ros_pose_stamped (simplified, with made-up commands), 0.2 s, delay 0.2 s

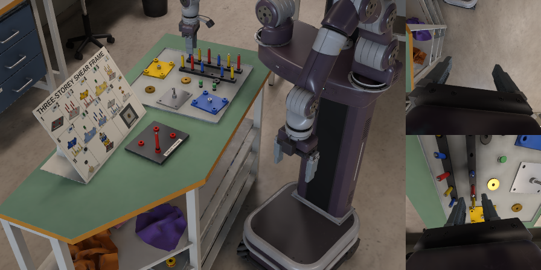R 68 -595 906, 0 -1 -100, 87 49 0, 38. L 461 213 1035, 0 0 -100, 0 100 0, 94. Base. Camera 1354 778 2031, -53 -55 -65, -70 71 -2
right_pose: {position: {x: 0.0682, y: -0.5953, z: 0.9057}, orientation: {x: 0.506, y: 0.863, z: -0.002, w: 0.002}}
right_gripper: {position: 0.0378}
left_pose: {position: {x: 0.4613, y: 0.2130, z: 1.0350}, orientation: {x: 0.000, y: -1.000, z: -0.001, w: 0.001}}
left_gripper: {position: 0.0940}
base: {forward: 0.0000, left: 0.0000, turn_left: 0.000}

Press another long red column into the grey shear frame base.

right_pose: {position: {x: 0.0678, y: -0.5963, z: 0.8601}, orientation: {x: 0.506, y: 0.863, z: -0.002, w: 0.002}}
left_pose: {position: {x: 0.4612, y: 0.2127, z: 1.0351}, orientation: {x: 0.000, y: -1.000, z: 0.000, w: 0.001}}
